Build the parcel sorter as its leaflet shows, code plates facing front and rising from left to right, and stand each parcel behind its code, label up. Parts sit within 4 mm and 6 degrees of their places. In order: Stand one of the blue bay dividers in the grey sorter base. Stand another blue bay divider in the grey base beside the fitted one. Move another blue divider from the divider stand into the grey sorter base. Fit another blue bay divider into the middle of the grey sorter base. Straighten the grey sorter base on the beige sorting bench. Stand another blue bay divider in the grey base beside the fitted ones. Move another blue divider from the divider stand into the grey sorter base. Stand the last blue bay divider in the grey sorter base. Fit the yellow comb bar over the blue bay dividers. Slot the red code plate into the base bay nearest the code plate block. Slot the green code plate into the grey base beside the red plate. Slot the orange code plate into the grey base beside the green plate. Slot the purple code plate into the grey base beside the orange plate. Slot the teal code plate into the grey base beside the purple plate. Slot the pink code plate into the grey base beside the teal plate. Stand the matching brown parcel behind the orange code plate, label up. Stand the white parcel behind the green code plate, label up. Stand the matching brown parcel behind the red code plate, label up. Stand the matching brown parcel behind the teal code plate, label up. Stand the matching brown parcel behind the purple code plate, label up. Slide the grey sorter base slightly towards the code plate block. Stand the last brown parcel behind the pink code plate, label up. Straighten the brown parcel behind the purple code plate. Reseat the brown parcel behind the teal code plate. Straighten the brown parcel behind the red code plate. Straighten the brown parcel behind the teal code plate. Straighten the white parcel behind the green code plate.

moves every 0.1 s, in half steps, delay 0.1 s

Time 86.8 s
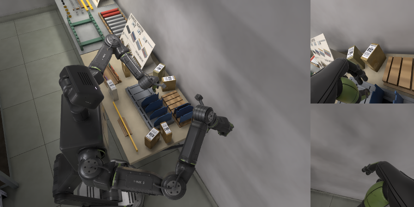C553 R575736387500600499598500521096t515488623i523606624m506606625r490540566l479539560e522723319 L511791493509599507484508402016t515468625i524438626m506438625r490460566l479461559e451717511

L605496439503452495500e644508417
L603498440503452495500e628518405
L603498440503450495500e614524395
L598498443503452497500e600528387
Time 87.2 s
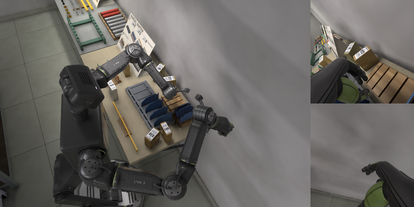C553 R575736387500600500598500521096t515488623i523606624m506606625r490540566l479539560e522723319 L537791478507599512527510404016t515468625i524438626m506438625r490460566l479461559e480720491

L588496451503458497500
L570500460501466496500
L539514478501480496500
L514522492501492498500
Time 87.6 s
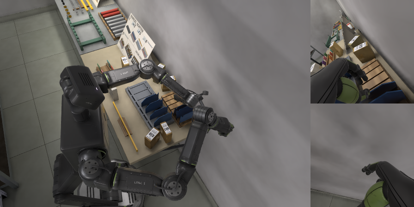C553 R575736387500600500598500521096t515488623i523606624m506606625r490540566l479539560e522723319 L550794471505599514547510412016t515468625i524438626m506438625r490460566l479461559e493726471

L502514501
L499502502
hold
hold
